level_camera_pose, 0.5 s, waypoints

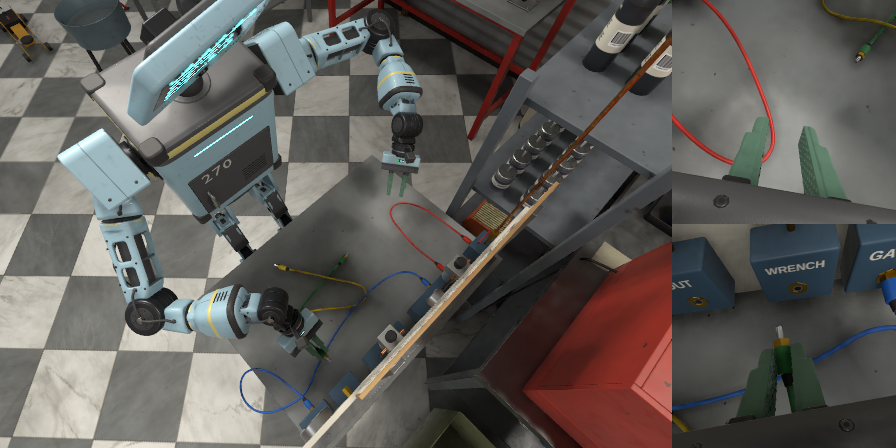R -72 1011 104, 51 74 -43, -64 0 -77, 14. L 159 971 581, -12 76 -63, -99 -1 17, 29. Base. Camera 1096, -3 90 44, 100 3 0
R482753276551574457436500423014 L540743395488576437401499517029 B500500500

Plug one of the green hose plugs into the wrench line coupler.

R486760269547574453430500429000
